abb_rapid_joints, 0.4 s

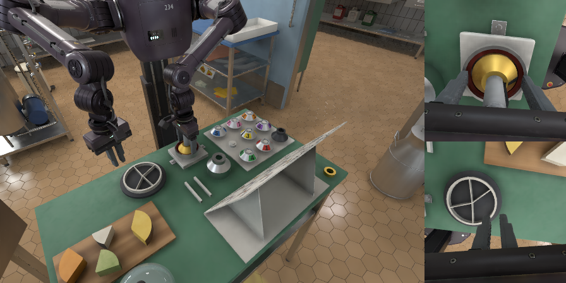R joints 114 45 -127 83 -72 18 104, 549 -323 1007, 1 0 -100, 39 -92 0, 13. L joints 95 -7 -119 74 -62 13 92, 470 -71 898, 0 0 -100, -99 -17 0, 81. Torso joints 787. Base. Camera 1103 -301 1505, -66 36 -67, 48 88 0
T_ROB_R: MoveAbsJ [113.6,44.5,-127.0,83.4,-71.6,18.1,103.9], vmax, fine, tool0;
T_ROB_R: g_MoveTo 12.9;
T_ROB_L: MoveAbsJ [95.4,-6.8,-119.3,73.7,-62.4,13.3,92.3], vmax, fine, tool0;
T_ROB_L: g_MoveTo 81.2;
Set_torso [787.0];
Set_base [0.0,0.0,0.0];

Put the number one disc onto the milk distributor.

T_ROB_R: MoveAbsJ [113.5,44.6,-127.0,83.5,-71.5,18.1,104.0], vmax, fine, tool0;
T_ROB_L: MoveAbsJ [97.8,-6.5,-119.0,75.2,-62.7,14.8,93.3], vmax, fine, tool0;
Set_torso [788.3];
Set_base [-0.1,0.0,0.0];
